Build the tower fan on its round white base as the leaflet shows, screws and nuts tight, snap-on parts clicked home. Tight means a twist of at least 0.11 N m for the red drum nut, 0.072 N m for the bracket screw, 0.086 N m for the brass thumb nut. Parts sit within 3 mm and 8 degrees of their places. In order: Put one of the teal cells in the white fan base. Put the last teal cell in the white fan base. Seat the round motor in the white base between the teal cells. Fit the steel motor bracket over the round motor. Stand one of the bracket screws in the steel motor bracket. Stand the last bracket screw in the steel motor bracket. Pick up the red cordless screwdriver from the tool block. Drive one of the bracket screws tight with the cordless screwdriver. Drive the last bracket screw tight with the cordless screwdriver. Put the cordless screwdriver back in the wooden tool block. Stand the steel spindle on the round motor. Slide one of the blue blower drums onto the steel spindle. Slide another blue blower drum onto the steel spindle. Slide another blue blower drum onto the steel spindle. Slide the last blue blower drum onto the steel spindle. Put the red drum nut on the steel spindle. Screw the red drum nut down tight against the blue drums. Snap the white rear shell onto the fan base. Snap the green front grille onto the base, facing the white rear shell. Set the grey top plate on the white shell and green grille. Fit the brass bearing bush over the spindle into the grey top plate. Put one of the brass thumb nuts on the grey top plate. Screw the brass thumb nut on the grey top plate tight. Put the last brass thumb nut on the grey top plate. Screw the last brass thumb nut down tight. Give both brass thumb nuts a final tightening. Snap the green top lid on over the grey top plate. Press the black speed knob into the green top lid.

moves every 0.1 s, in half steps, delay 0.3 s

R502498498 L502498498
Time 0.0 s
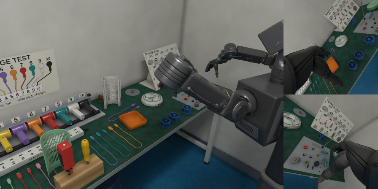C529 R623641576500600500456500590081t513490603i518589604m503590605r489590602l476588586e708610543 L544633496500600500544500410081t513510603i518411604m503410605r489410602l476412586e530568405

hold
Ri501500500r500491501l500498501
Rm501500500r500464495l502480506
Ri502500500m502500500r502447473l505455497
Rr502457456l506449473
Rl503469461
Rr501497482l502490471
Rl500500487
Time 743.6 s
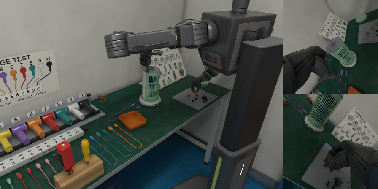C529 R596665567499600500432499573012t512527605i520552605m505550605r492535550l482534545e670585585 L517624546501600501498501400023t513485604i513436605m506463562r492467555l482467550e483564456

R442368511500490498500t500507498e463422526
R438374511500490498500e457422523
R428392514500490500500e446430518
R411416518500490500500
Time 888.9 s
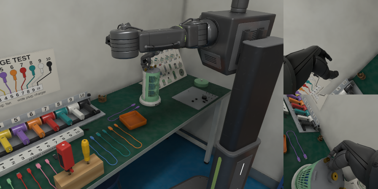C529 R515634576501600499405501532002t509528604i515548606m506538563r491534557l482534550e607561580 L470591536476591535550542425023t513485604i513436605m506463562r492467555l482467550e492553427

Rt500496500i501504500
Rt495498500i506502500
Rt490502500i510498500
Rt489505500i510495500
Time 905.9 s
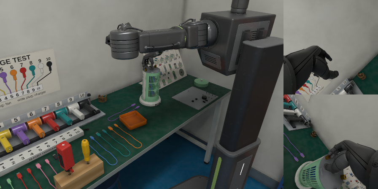C529 R519631572502600505416499554027t512520604i518561606m504557606r489559602l477561592e607565580 L470591536476591535550542425023t513485604i513436605m506463562r492467555l482467550e492553427

Rm499500499
Rm500504500
hold
hold
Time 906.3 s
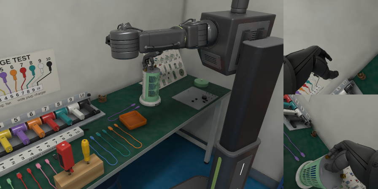C529 R519631572502600504416500554023t512520604i518558605m503554605r489559602l477561592e608564580 L470591536476591535550542425023t513485604i513436605m506463562r492467555l482467550e492553427

Rm500502500
Rm500501500
hold
R507490505500496500500
R517470512500490500500e516476514
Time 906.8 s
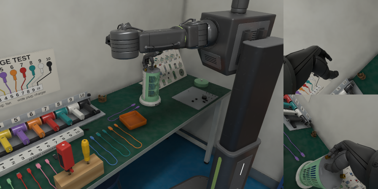C529 R519630572503600504416500554025t512520604i518558605m503558605r489559602l477561592e608564580 L470591536476591535550542425023t513485604i513436605m506463562r492467555l482467550e492553427

R535456530500476500500e545462531
R560458557498456502500e579458548
R579466578498440502500e604464555 Le500500502
R588478587496432502500
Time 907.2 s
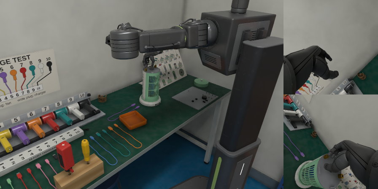C529 R520628573503600504414500552026t512520604i518558605m503559605r489559602l477561592e609563581 L470591536476591535550542425023t513485604i513436605m506463562r492467555l482467550e492553427

R579494578498438502500
R556520555498456502500
R532536532500474502500
R514532514
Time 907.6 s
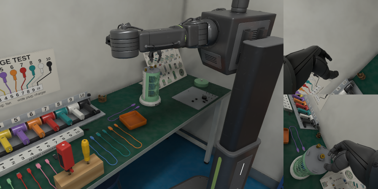C529 R530624583502600504404501527026t512520604i518558605m503559605r489559602l477561592e623557589 L470591536476591535550542425023t513485604i513436605m506463562r492467555l482467550e492553428

R507516505
hold
hold
hold
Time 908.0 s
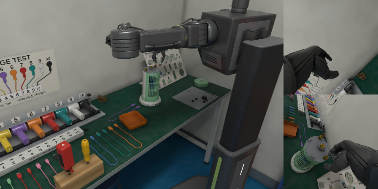C529 R537628590500600504400500507026t512520604i518558605m503559605r489559602l477561592e631558591 L470591536476591535550542425023t513485604i513436605m506463562r492467555l482467550e492553427

R504508498
R502518496498502500500
R502520496
R502516498
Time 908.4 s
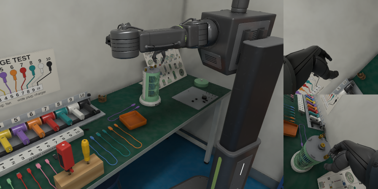C529 R537628590500600504400500507026t512520604i518558605m503559605r489559602l477561592e631559591 L470591536476591535550542425023t513485604i513436605m506463562r492467555l482467550e492553427

R502510498
hold
hold
R504502498i500501501
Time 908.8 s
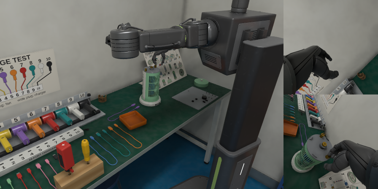C529 R537631590500600503400500507026t512520604i518558605m503559605r489559602l477561592e631561591 L470591536476591535550542425023t513485604i513436605m506463562r492467555l482467550e492553427

R504508498
R504512498i499501501
R504520500
R504524500500500498500i500502501
R506528501
R506530501i501503501
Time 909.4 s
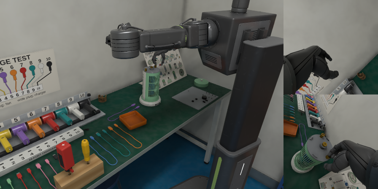C529 R537631590499600503400499507025t512520604i517557605m503559605r489559602l477561592e631561591 L470591536476591535550542425023t513485604i513436605m506463562r492467555l482467550e492553427

Ri501504501
R506530501m500501501
hold
Ri501506503m500502502
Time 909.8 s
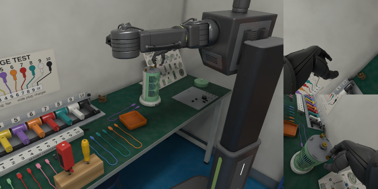C529 R537632590498600503400498507024t512520604i517556604m503558604r489559602l477561592e631562591 L470590535476591535550542425023t513485604i513436605m506463562r492467555l482467550e492553428

Rm500503502
Ri501507503
R508532501499504494500i502508502m500504502
R506534499501510494500i502508502
R506534499501516494500i502509502m500504502
R506534497501520492500
R506534497499522492500i502510503m500504502
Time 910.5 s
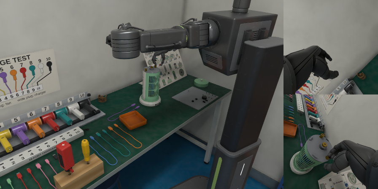C529 R537632590497600503400497508024t512520604i517556605m503557605r489559602l477561592e631562591 L470590535476591535550542425023t513485604i513436605m506463562r492467555l482467550e492553428

R504536496499524492500i502511503
R504536496499520494500m499504502
Ri502512502
hold
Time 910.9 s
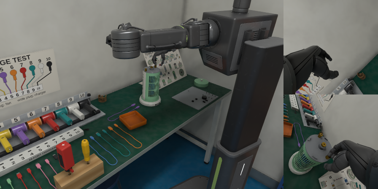C529 R537632589498600504402497518024t512520604i518556604m504558605r489559602l477561592e631563591 L470590535476591535550542425023t513485604i513436605m506463562r492467555l482467550e492553428

Ri502513502
Ri502514503
hold
R504536500497502492500i502515503
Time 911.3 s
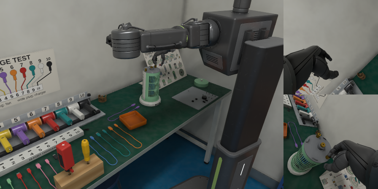C529 R537632589497600505403496526025t512520604i517556605m504559605r489559602l477561592e631564590 L470590535476591535550543425023t513485604i513436605m506463562r492467555l482467550e492553428

R504536500497508492500
R502536498497514492500i503515502
R500536498497520492500i503516502m499502502
R500538498497522492500
R500538498497522494500
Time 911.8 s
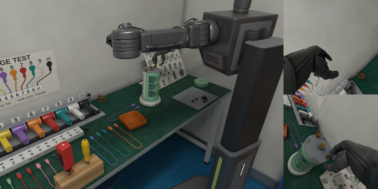C529 R537631589498600504404497527025t512520604i517557605m503560606r489559602l477561592e630565590 L471590535476590535550543425023t513485604i513436605m506463562r492467555l482467550e492553428

R500536498497522494500i503517501m499501501
hold
R502536500
Ri504517502
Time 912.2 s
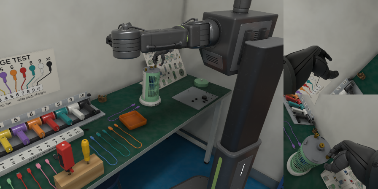C529 R537631588498600504407497538025t512520604i517557605m503560606r489559602l477561592e630566590 L471590535476590535550543425023t513485604i513436605m506463562r492467555l482467550e492553428

Ri504518502
hold
Ri504519502
R502536500497506494500m499500502
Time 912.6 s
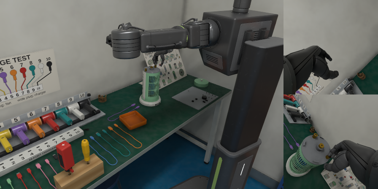C529 R537632588498600504410497544025t512520604i517557605m503560605r489559602l477561592e629567590 L470590535476591535550543425023t513485604i513436605m506463562r492467555l482467550e492553428

R502536498497512494500i504519502
R500536498497518494500i504520502
R500536498495520493500m500500502
R500538498495522493500
R498538498495522493500m500499502
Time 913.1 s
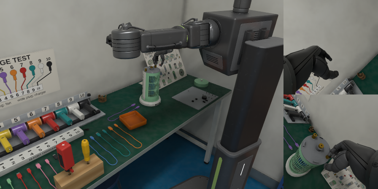C529 R537632588498600505412496547026t512520604i518557605m503560605r489559602l477561592e629567590 L471590535476590535550543425023t513485604i513436605m506463562r492467555l482467550e492553428

R498536498495520493500i504520501
Rm499498501
Ri504521501
hold
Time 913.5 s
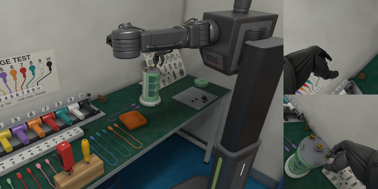C529 R536631587498600504418496557026t512520604i518557605m504560606r489559602l477561592e627569589 L471590535476590535550543425023t513485604i513436605m506463562r492467555l482467550e492553428

Rm499497501
hold
Ri503522501
R500536500495508493500
R500536500495514493500m500496501
R500536500495520493500
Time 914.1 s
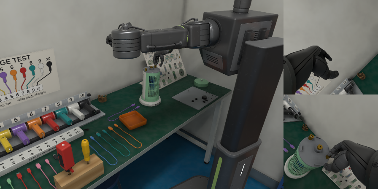C529 R536631587499600504420496560026t512520604i518557605m503560605r489559602l477561592e626569588 L471590535476590535550543425023t513485604i513436605m506463562r492467555l482467550e492553428

R498536500495522493500i504523501
R498538498495524493500m500495501
R498536498495522493500
R500536500495516493500
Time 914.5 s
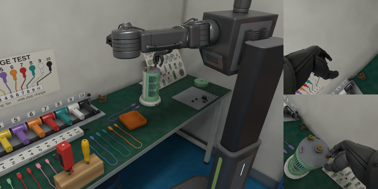C529 R536631587499600504424497565026t512520604i518557605m503560605r489559602l477561592e625570588 L471590535476590535550543425023t513485604i513436605m506463562r492467555l482467550e492553428

Ri504523500m500494500
Rm500494500
Ri503523500m500493500
hold
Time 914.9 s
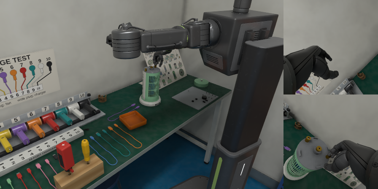C529 R536631586499600504432497573026t512520604i518558606m503561606r489559602l477561592e623571587 L471590535476590535550543425023t513485604i513436605m506463562r492467555l482467550e492553428

Rm500493500
Ri503524500
R502532502m500492500
R502528502
R502524502
R502520502i502524500
R502518500m500491500
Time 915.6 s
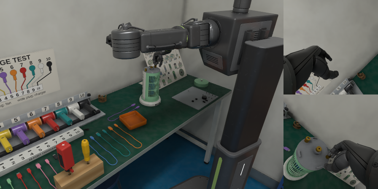C529 R535631586500600504433497574026t512520604i518558605m503560605r489559602l477561592e623571587 L470590535476590535550543425023t513485604i513436605m506463562r492467555l482467550e492553428

R502514500
R504510500
R504508500i500501500
R508502497i498483500
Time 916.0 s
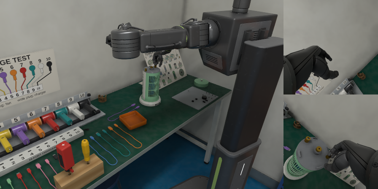C529 R535631586501600504433498574026t512520604i518558605m503560606r489559602l477561592e623571587 L470590535476591535550542425023t513485604i513436605m506463562r492467555l482467550e492553428

R509498495i498480500m501497500
R509496495
R506496497i500494499
Ri500495499m500506500
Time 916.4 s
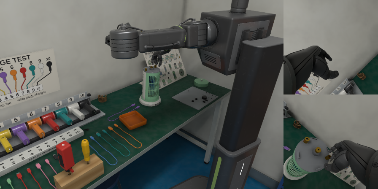C529 R535631587502600502433499574028t512520604i518568606m503554605r489559602l477561592e623570587 L469591536476591535550542425023t513485604i513436605m506463562r492467555l482467550e492553428

Ri499493499
Ri500497500m499506501
hold
Ri500501500
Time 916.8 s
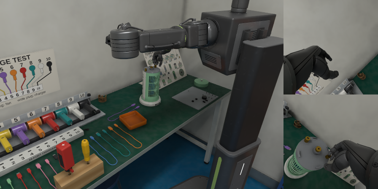C529 R535631587502600502433500574024t512520604i518559605m504554605r489559602l477561592e623570587 L470591536476591535550542425023t513485604i513436605m506463562r492467555l482467550e492553427

Rm500501500
hold
R502500498
R500500498
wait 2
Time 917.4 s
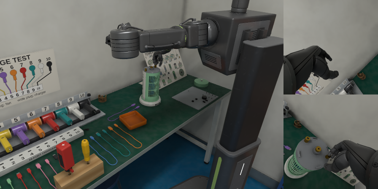C529 R535631587502600502433500575026t512520604i518558605m503559605r489559602l477561592e623570587 L470591536476591535550542425023t513485604i513436605m506463562r492467555l482467550e492553427

hold
R504494498
R504488498
R504482498
R504482498
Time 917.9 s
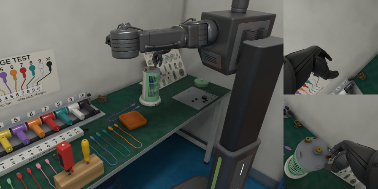C529 R535631587502600502433500575026t512520604i518558605m503559605r489559602l477561592e623570587 L470591536476591535550542425023t513485604i513436605m506463562r492467555l482467550e492553427

R504486498
hold
hold
hold
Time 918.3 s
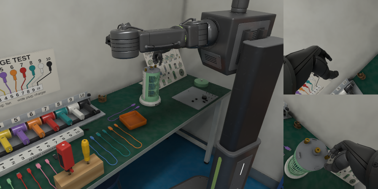C529 R535629587502600502433500575026t512520604i518558605m503559605r489559602l477561592e623569587 L470591536476591535550542425023t513485604i513436605m506463562r492467555l482467550e492553427

hold
R504500502500478502500e509494505
R507502507500458502500
R509502509500442502500
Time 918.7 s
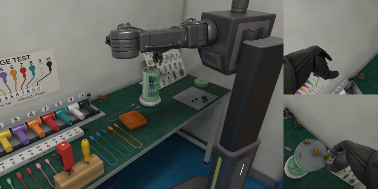C529 R535628586502600502433500575026t512520604i518558605m503559605r489559602l477561592e623569587 L470591536476591535550542425023t513485604i513436605m506463562r492467555l482467550e492553427

R511502511500434500500
R511500511500432502500
R509502509500432502500e525480511
R509502509500432502500
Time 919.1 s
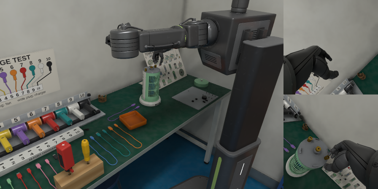C529 R536629587502600502418500558026t512520604i518558605m503559605r489559602l477561592e626568589 L470591536476591535550542425023t513485604i513436605m506463562r492467555l482467550e492553427

R509502511500436502500
R507498509500454502500
hold
hold
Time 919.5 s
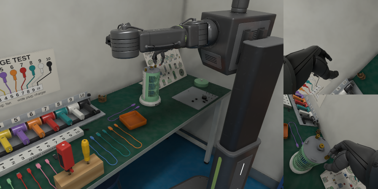C529 R537629589501600502403501523026t512520604i518558605m503559605r489559602l477561592e631565591 L470591536476591535550542425023t513485604i513436605m506463562r492467555l482467550e492553427

hold
hold
hold
R504506498502498500500
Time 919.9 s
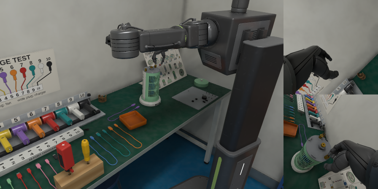C529 R537629590500600502400500508026t512520604i518558605m503559605r489559602l477561592e632564591 L470591536476591535550542425023t513485604i513436605m506463562r492467555l482467550e492553427

R504512496
R504514496
R504512498
hold
hold
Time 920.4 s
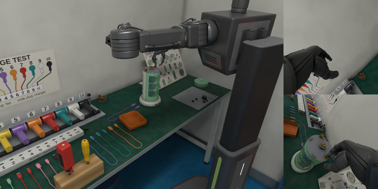C529 R537630590500600503400500507026t512520604i518558605m503559605r489559602l477561592e632564591 L470591536476591535550542425023t513485604i513436605m506463562r492467555l482467550e492553427

hold
R502504498
R502510498
R504516498
R504522498
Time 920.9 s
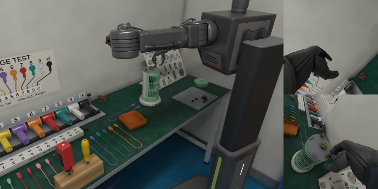C529 R537631590500600503400500507026t512520604i518558605m503559605r489559602l477561592e632565591 L470591536476591535550542425023t513485604i513436605m506463562r492467555l482467550e492553427

R504526498
R506530499i501501501
R506530499
Rm501502501
